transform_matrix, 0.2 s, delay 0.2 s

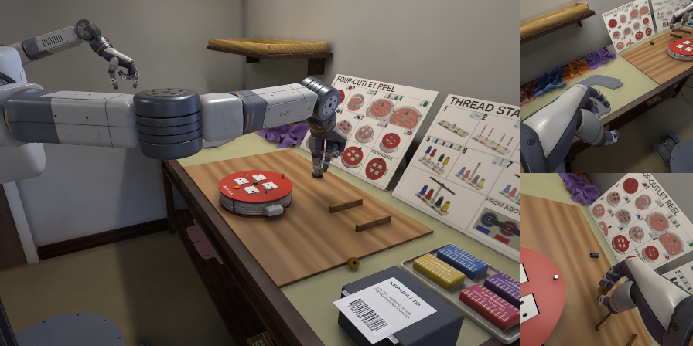R 719 -362 895, 0 0 -100, 87 50 0, 14, tips 15 31 125, 24 60 125, 6 59 125, -10 41 59, -21 40 53. L 422 360 1030, -10 -36 -93, -97 23 2, 27, tips 15 -14 124, 21 -77 125, 6 -34 76, -9 -32 67, -20 -34 61. Base. Camera 162 -966 1225, 49 78 -39, 85 -53 0
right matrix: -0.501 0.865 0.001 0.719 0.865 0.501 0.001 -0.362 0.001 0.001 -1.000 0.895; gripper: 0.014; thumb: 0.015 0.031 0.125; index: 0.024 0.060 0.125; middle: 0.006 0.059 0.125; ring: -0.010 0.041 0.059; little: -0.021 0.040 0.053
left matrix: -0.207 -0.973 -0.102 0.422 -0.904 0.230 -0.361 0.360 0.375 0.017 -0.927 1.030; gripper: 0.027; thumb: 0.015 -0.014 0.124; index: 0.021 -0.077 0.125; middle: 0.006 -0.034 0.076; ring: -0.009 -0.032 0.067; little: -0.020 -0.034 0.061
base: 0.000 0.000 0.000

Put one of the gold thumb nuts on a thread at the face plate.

right matrix: -0.737 0.676 -0.002 0.655 0.676 0.737 0.002 -0.352 0.003 0.000 -1.000 0.898; gripper: 0.000; thumb: 0.016 0.042 0.121; index: 0.023 0.055 0.124; middle: 0.006 0.053 0.124; ring: -0.010 0.042 0.057; little: -0.021 0.041 0.052
left matrix: -0.207 -0.973 -0.101 0.422 -0.904 0.229 -0.360 0.360 0.374 0.017 -0.927 1.030; middle: 0.006 -0.034 0.077; little: -0.019 -0.034 0.062
